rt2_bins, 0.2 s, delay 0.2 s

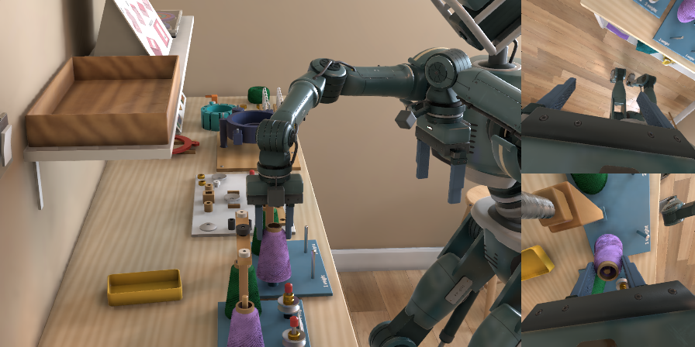R 540 55 130, 0 -1 -100, -98 20 -1, 47. L 307 286 301, 0 0 -100, 0 -100 0, 110. Base. Camera 962 1451 830, -25 -90 -36, -96 27 0

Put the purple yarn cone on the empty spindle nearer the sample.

0 128 128 124 128 128 128 159 128 128 128 128 128 128 0 128 128 128
